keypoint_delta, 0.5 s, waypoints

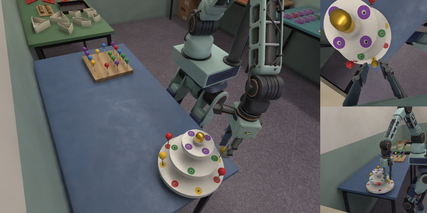R 272 572 390, -4 100 2, 5 -2 100, 40. Base. Camera 701, 5 70 71, 100 -7 0

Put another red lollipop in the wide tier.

R463409530506500498498501498 B500500500
